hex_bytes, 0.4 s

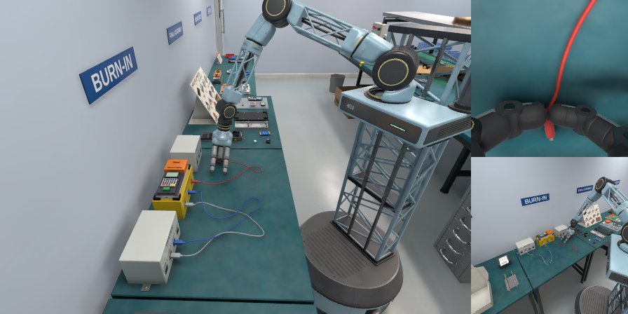R -99 751 1119, -17 98 -9, 3 -9 -100, 0, tips 0 -15 157, 30 120 161, 0 9 161, -30 123 159. Base. Camera 756, -1 55 84, 100 2 0

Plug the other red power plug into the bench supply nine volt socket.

7D881770F800800800FFA8008008008007B483980080E8098007B6842800800800
